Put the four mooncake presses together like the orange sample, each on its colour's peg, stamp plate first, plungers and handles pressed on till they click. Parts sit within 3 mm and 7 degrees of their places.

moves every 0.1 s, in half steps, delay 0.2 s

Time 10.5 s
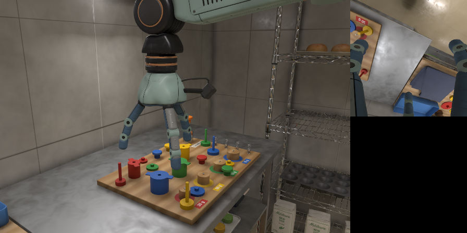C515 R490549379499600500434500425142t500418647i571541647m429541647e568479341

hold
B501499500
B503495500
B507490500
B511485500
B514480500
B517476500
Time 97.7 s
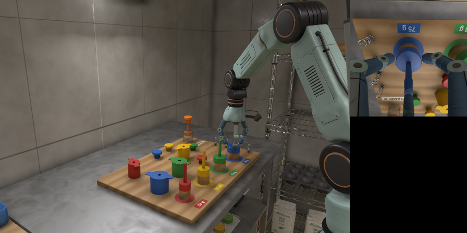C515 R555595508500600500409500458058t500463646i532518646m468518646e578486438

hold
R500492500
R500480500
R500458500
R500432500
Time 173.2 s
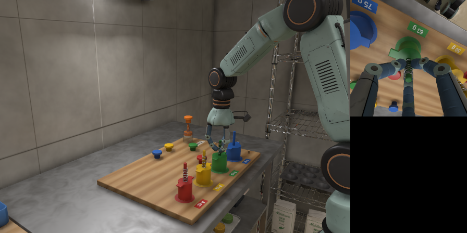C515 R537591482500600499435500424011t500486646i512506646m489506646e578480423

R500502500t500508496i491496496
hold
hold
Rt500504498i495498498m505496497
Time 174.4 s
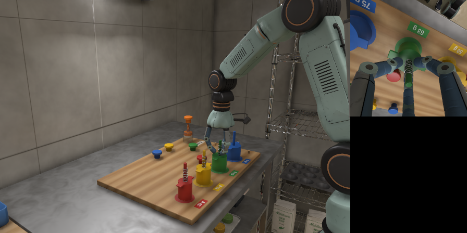C515 R537593482500600500435500424025t500479646i517510646m482510647e577480423

hold
R500492500
R500480500
R500460500
R500436500
R506426509
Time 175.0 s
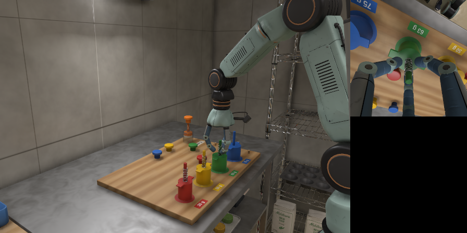C515 R537591482500600500435500424026t500479646i518510646m482510647e578480423

R516430524
R528450548500498500500
R542474570
R550492585500498498500
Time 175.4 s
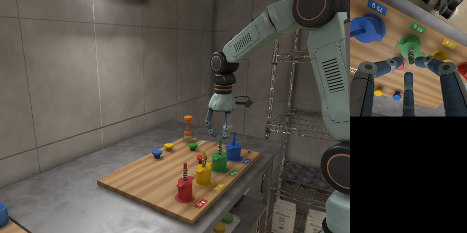C515 R539576485500600500435500424026t500479646i518510646m482510647e582477418

R555506588
R553518587500496500500
R553526587
R552536583502498500500
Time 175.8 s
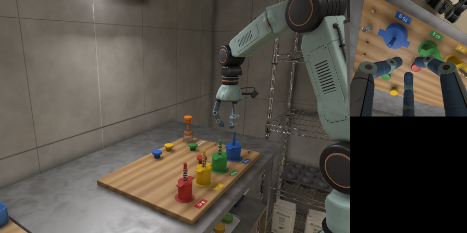C515 R550574504500600499436500423026t500479646i518510646m482511647e580482430

R549548577502498500500
R539560567502498500500
R529568552502498500500
R520562533502498500500
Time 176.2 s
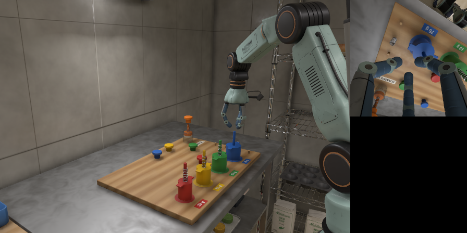C515 R560581520500600499438499422026t500479646i518510646m482511647e580487442

R510546515
R503526504
hold
R500502500
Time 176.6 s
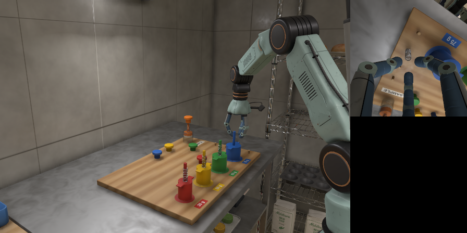C515 R564594528500600499439499421026t500479646i518510646m482511647e580494451

hold
hold
R498510500
R498520500
R500530500
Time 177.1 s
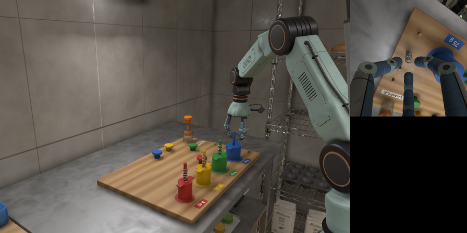C515 R564595528500600500439500421026t500479646i518510646m482511647e580494451

R500536500
R500536500
R500534498
R500524500
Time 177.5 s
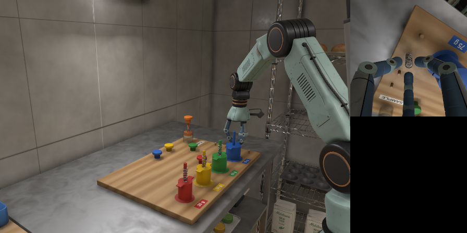C515 R564601528500600500439500421026t500479646i518510646m482511647e579496453

R500514500
R500506500
R500502500
hold
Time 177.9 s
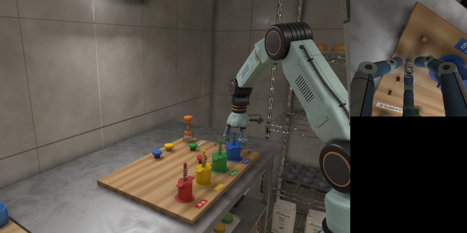C515 R564607528500600500439500421026t500479646i518510646m482511647e579498455

hold
Rt500504500i496498500m504498500
hold
Rt500504500m504498500
Rt500504500i496498500m504497500
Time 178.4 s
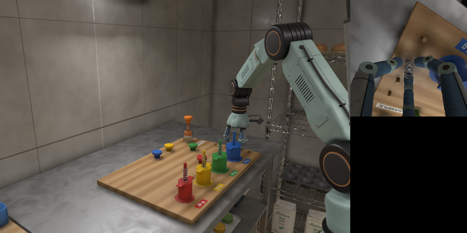C515 R564607528500600500439500421023t500480646i517510646m483510647e579498455

Rt500504500i496498500m504497500
Rt500504500i496498500m504497500
Rt500499500i500499500m505497500
Rt500501499i499499499m502500499
